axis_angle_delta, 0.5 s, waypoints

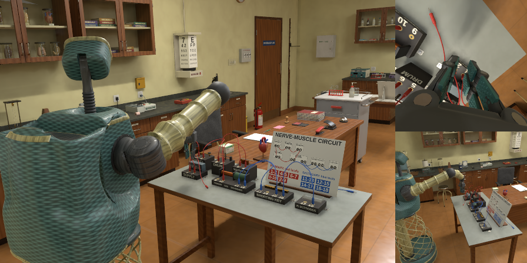R 860 7 167, -1 0 -100, -15 99 1, 22. Base. Camera -937 -928 817, 87 43 -24, 43 -90 -4

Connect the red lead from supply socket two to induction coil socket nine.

position: -1.9 -3.6 1.3; rotation: -0.23 0.82 0.53 20.5
